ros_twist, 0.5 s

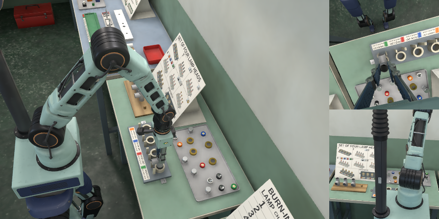R 409 8 108, -1 0 -100, -5 100 0, 25. Base. Camera 203 -697 1182, 20 65 -73, 97 -25 4

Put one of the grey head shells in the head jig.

twist: {linear: {x: 0.000, y: 0.000, z: -0.022}, angular: {x: 0.00, y: 0.00, z: 0.00}}
gripper: {position: 0.016}
cmd_vel: {linear: {x: 0.000, y: 0.000}, angular: {z: 0.000}}
